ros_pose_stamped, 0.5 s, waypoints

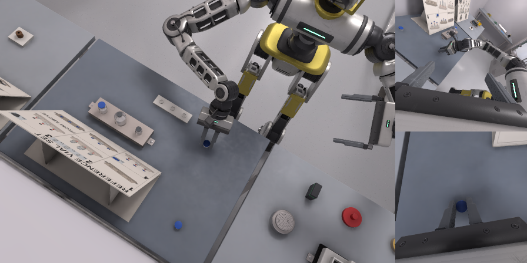R 515 -153 44, 56 7 -82, 13 -99 0, 24. L 392 151 340, 8 -89 -45, -89 -26 36, 110. Base. Camera 920 -131 1088, -38 -6 -92, -43 89 12
right_pose: {position: {x: 0.5152, y: -0.1529, z: 0.0444}, orientation: {x: -0.953, y: -0.061, z: -0.296, w: 0.017}}
right_gripper: {position: 0.0237}
left_pose: {position: {x: 0.3918, y: 0.1508, z: 0.3400}, orientation: {x: 0.734, y: -0.431, z: 0.306, w: 0.427}}
left_gripper: {position: 0.1100}
base: {forward: 0.0000, left: 0.0000, turn_left: 0.000}

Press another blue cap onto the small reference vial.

right_pose: {position: {x: 0.5383, y: -0.2648, z: 0.0796}, orientation: {x: -0.954, y: 0.039, z: -0.298, w: -0.012}}
right_gripper: {position: 0.0140}
left_pose: {position: {x: 0.3919, y: 0.1505, z: 0.3399}, orientation: {x: 0.734, y: -0.431, z: 0.306, w: 0.427}}
